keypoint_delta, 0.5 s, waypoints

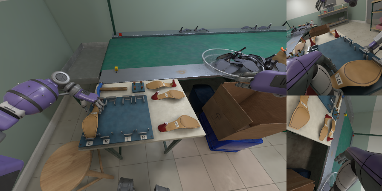R 429 253 248, 62 61 49, -73 21 66, 96, tips 15 -12 123, 21 106 124, 4 106 125, -13 107 122. L -273 475 279, 6 95 -31, -99 3 -11, 43, tips 16 -15 124, 24 -74 125, 6 -73 125, -10 -43 55. Base. Head 10 50. Camera 509, 0 77 64, 100 0 0

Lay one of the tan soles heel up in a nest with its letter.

R499498517490522480510488506 L500497500495501499504501500t500501500i500498500m500498500r500500500 B500500500 E500500
